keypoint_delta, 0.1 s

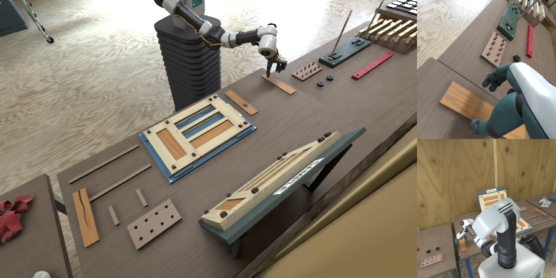R 315 689 983, 1 100 1, 81 -1 58, 59, tips 15 10 125, 24 84 126, 6 84 125, -10 40 66, -21 39 59. Base. Camera 1560, -5 79 61, 100 6 0

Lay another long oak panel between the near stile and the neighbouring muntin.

R500508500496501497503500503t500500500i500500500r500500500l500500499 B500500500
